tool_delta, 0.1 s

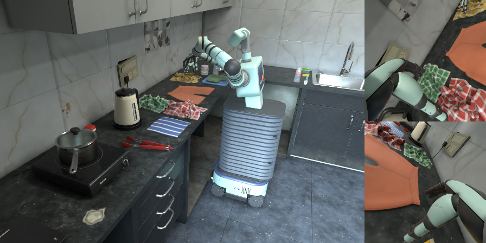R 86 671 2284, 0 98 -21, -77 -13 -62, 81, tips 13 -10 103, 18 89 104, 3 90 105. L 69 473 1737, 0 100 0, 74 0 -67, 81, tips 13 10 103, 18 -89 104, 3 -89 105. Base. Camera 1597, 1 45 89, 100 -2 0

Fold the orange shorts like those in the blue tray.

R506543499508492487500t500500500i500500500 L500500500500500500500 B500500500
